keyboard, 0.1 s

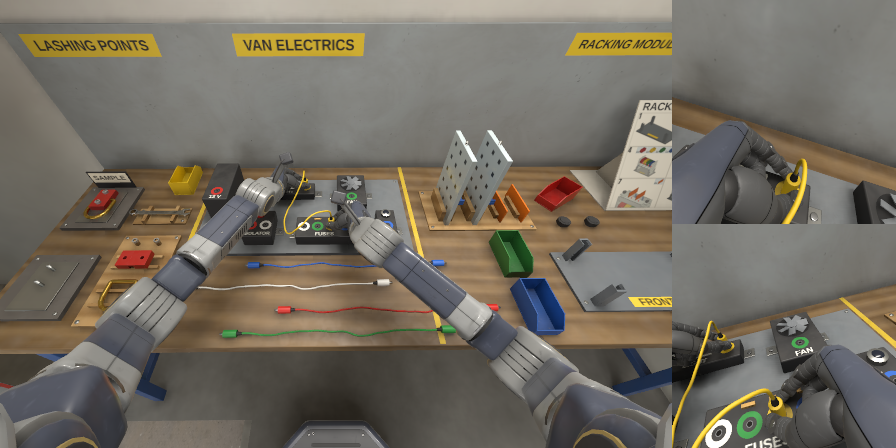R -7 544 482, -63 71 33, 48 2 88, 5, tips 18 34 125, 16 63 127, 7 45 62, -10 43 56, -22 42 51. L -96 556 647, 64 65 41, 52 3 -86, 5, tips 17 -33 125, 17 -62 127, 7 -45 63, -10 -43 56, -22 -42 51. Base. Head 0 49. Camera 613, 0 75 66, 100 0 0

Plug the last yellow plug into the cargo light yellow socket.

R> r1 z5 thumb 0 -3 0 index 0 2 0 middle 0 -1 1 ring 0 -1 1 L> r1 s1 z5 thumb 0 3 0 index 0 -3 0 middle 0 1 2
